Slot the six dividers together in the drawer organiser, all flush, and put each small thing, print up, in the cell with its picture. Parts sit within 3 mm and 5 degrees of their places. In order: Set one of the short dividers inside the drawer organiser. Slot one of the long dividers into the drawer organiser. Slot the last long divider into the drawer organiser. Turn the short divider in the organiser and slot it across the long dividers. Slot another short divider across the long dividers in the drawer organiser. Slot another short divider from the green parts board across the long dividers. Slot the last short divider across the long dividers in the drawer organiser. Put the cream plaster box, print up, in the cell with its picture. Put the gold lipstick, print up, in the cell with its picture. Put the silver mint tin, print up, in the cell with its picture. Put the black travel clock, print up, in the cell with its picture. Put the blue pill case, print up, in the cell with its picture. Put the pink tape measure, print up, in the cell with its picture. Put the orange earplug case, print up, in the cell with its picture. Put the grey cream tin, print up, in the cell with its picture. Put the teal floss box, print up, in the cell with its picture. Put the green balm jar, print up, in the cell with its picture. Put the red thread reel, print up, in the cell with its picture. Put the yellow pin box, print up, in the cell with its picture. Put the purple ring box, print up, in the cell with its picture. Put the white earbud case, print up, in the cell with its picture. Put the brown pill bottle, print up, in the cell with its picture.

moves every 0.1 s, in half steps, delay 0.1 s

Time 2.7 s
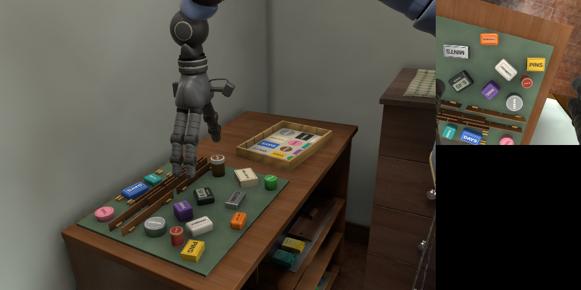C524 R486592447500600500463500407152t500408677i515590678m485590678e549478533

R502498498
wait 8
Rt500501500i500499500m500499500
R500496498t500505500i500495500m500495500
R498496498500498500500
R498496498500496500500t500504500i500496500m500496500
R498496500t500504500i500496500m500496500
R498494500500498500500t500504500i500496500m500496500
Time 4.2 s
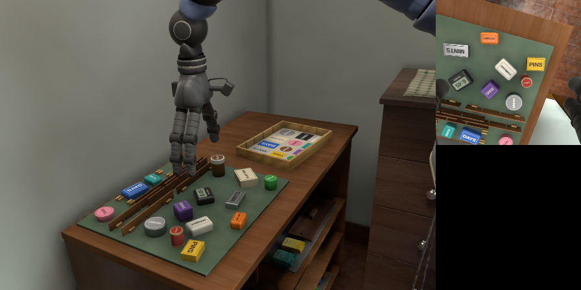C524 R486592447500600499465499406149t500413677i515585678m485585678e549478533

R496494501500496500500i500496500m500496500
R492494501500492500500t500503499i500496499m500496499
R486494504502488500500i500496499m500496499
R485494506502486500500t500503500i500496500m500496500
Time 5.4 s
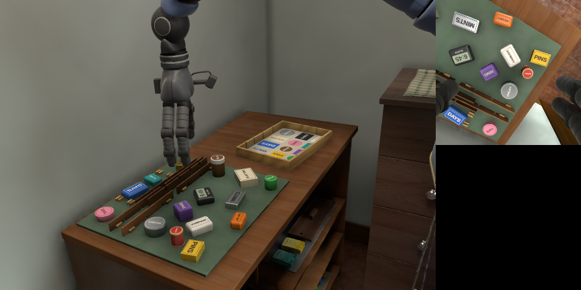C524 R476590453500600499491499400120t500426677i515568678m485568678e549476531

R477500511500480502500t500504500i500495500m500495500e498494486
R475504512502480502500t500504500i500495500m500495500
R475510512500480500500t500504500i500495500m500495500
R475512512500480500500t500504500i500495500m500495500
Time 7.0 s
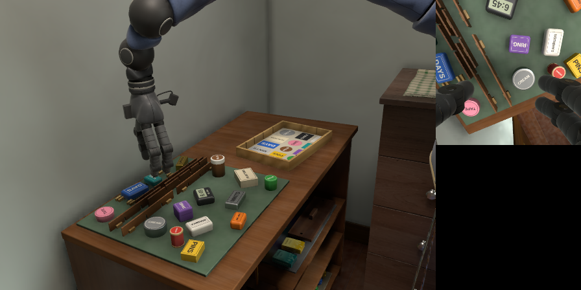C524 R454606465500600500550500413077t500445677i515545676m485545676e543483523

R475540512500480500500t500505500i500495493m500495493
R476540514500480502500t500505497i500495492m500495492
R475538512500480502500t500505496i500495493m500495493
R477536511500480502500t500506492i500496493m500496493
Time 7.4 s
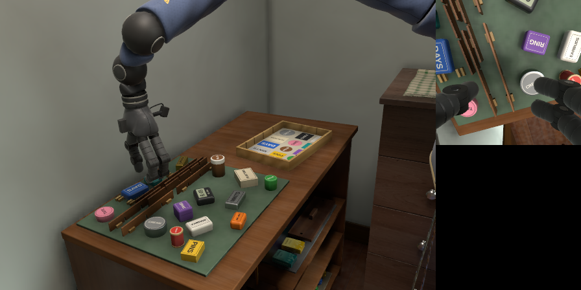C524 R449615468500600500562499422064t500452676i515538667m485538667e540488520

R479534509500480502500t500505493i500496496m500496496e480538491
R479532511500482502500t500506491i500496498m500496498e480546499
R479534511500482500500t500505492i500495500m500495500e479548495
R479534511500482500500t500504492i500495500m500495500e481548495
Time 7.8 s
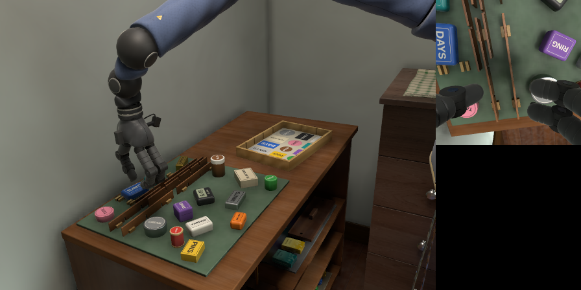C524 R444623471500600500573500431051t500459667i515533660m485533660e537494519

R481532509502484502500t500503494i500495500m500495500e484548500
R487526506502488502500t500503497i500495500m500495500e486540498
R491518505500490502500t500504499i500495500m500495500
R492514503500492500500t500504500i500495500m500495500
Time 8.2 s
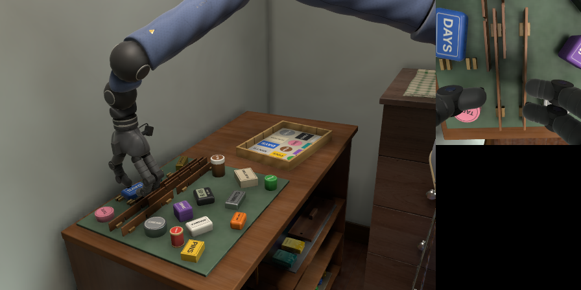C524 R440630474500600500580500440040t500464658i515527660m485527660e534503519

R492514503500494500500i500495500m500495500e489532495
R492516501500494500500t500506500i500495500m500495500e490536499
R494516503500494500500t500506500i500495500m500495500e490534499
R496508501t500506500i500495500m500495500e493522497
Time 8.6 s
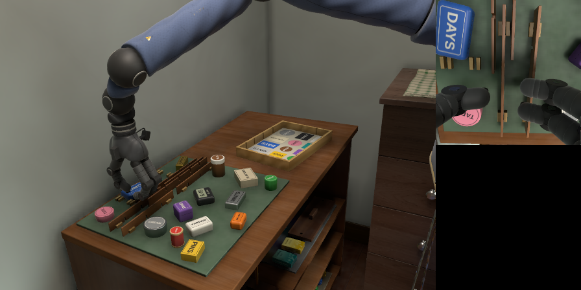C524 R438634475500600500583500445030t500469659i515521660m485521660e532507519

R500502498t500505500i500495500m500495500e495516497
R502500498t500505500i500495500m500495500
R502500498t500505500i500495500m500495500
R502502498t500505500i500497500m500497500
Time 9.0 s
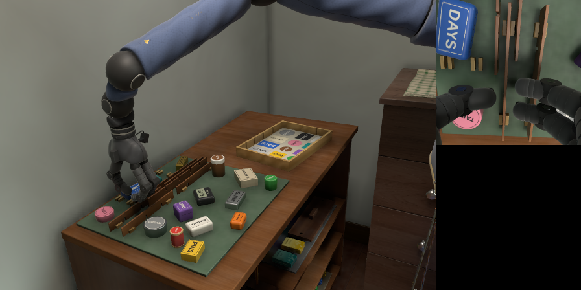C524 R437636475500600499584500446018t500475659i515516660m485516660e532509519

Rt500505500
Rt500505500
Rt500505500
Rt500501500i500499500m500499500
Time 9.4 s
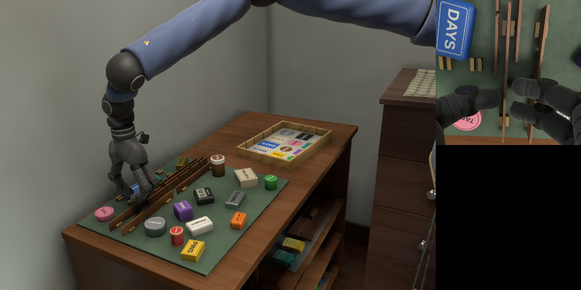C524 R437636475500600499584500446009t500481659i515513660m485513660e532510519

Rt500502498i500498499m500498499
Rt500501499i500499500m500499500
Rt500503499i500498499m500498499
Rt500504499i500497499m500497499
R502496498t500501500i500501500m500501500
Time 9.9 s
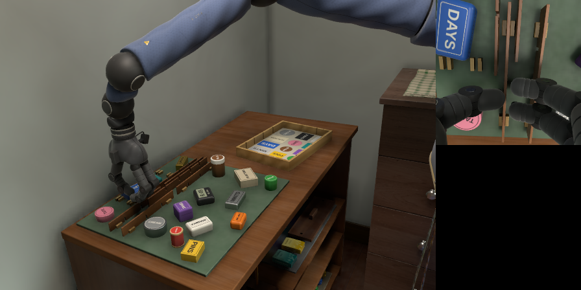C524 R437636475500600499584500446004t500485658i515511660m485511660e532510519

Rt500500501
hold
hold
R502506498
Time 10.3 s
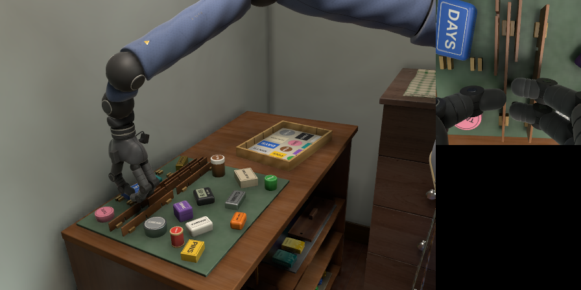C524 R437636475500600499584500446004t500486658i515512660m485512660e532509519

R500516498500498502500
R498524500
R498526500
R502520498
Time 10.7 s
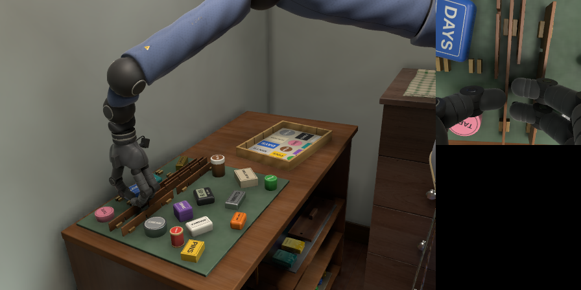C524 R437640475500600500585500447004t500486659i515512660m485512660e531512520

R502514498
R502506498
hold
hold
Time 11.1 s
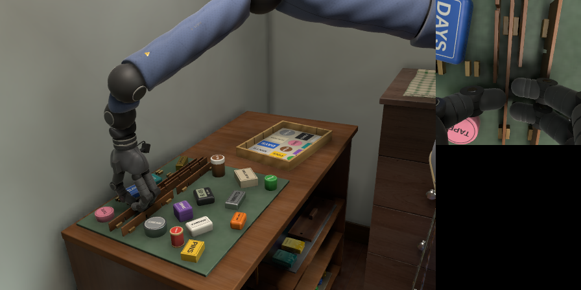C524 R437643475499600499585500447004t500486659i515512660m485512660e530514520

hold
Rt500505500i500495500m500495500
hold
Rt500505500
Rt500500499i500500499m500500499
Rt500503497i500498498m500498498
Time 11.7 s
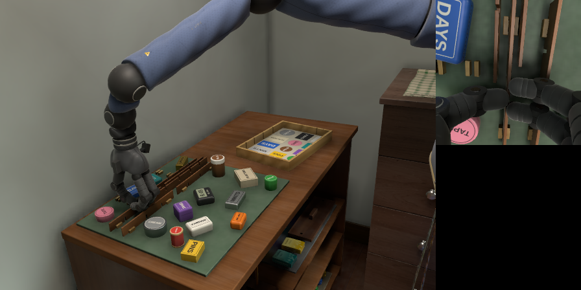C524 R436643475499600499585500447000t500489659i515509660m485509660e531514520

Rt500506495i500495497m500496497
R502494498t500508495i500494497m500495497
R502486498m500494497
R504466501
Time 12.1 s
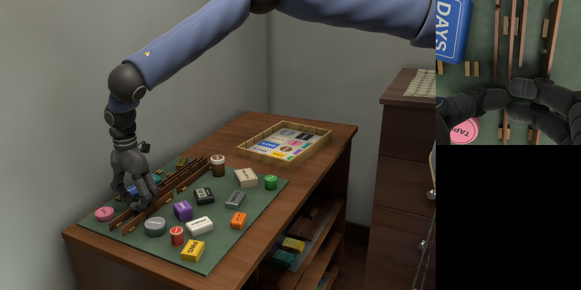C524 R436643475499600500585500447000t500489658i515509659m485509659e531514520

R509440505t500508495
R521426517
R535426533502502500500
R554444555502504498500e533452560
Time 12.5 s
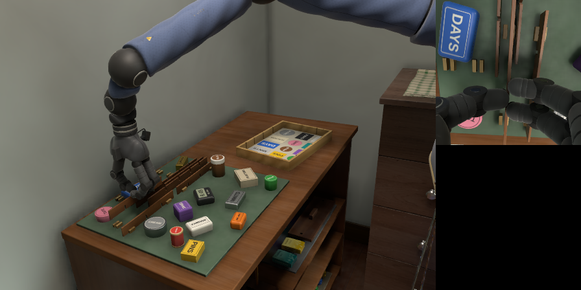C524 R438633477499600500585501447000t500489659i515509659m485509659e533506523

R573468572e542460585
R587488587500504498500e551470604
R598498595500504498500e559478613
R605496600502504498500e565480614
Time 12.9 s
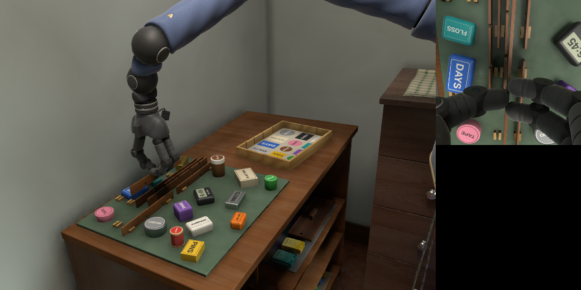C524 R453625491499600500583501445000t500489659i515509659m485509659e543496541

R607498600502504498500e570484609
R603496600502504498500e573484601
R605498602501504496500e579488598
R606498604501504496500e585490597
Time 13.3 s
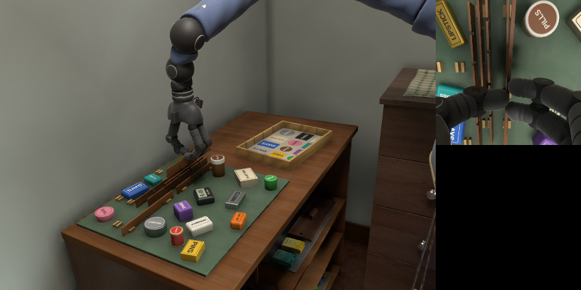C524 R475625513499600501582502442000t500489659i515509659m485509659e559491565

R606498604501504496500e588494593
R605496602502506498500e593494588
R605498602e597498583
R603498600502504498500e600500579
